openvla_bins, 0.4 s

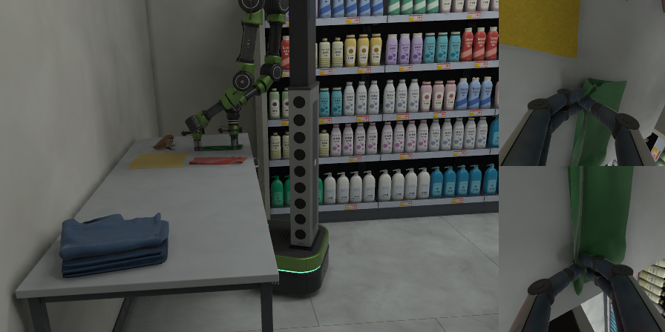R -82 -110 2490, 3 73 68, -4 -68 73, 0, tips 0 -5 145, 12 5 146, -12 6 146. L -283 -102 2487, 3 73 69, -4 -69 73, 0, tips 0 7 143, 12 -6 145, -12 -6 145. Base. Camera 1452, -4 -95 -30

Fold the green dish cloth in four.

128 127 125 130 128 129 17 128 96 143 128 155 138 128 154 139 128 128 126 130 128 129 25 128 156 141 128 104 137 128 105 137 128 128 128
